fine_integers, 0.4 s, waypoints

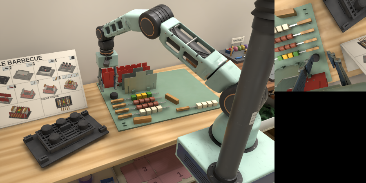R 655 199 945, 1 0 -100, 9 100 0, 57. Base. Camera -366 534 1575, 76 -37 -53, -43 -90 1
65512,19930,94495,1458,31279,-62,5721,0,0,0

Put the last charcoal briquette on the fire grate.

68199,16407,92325,1370,31435,45,5722,-1,-16,-1
